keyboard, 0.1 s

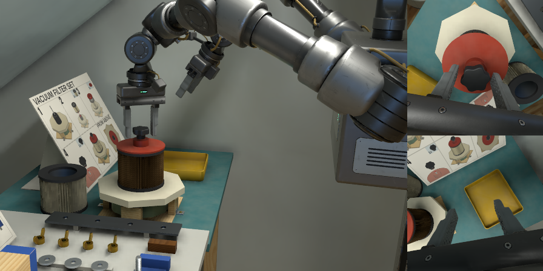R -41 300 1418, -50 84 21, 39 0 92, 62. L -144 361 1195, 0 100 0, -92 0 -39, 54. Base. Camera 575, 1 29 96, 100 -4 0

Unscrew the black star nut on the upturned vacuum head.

L> e12
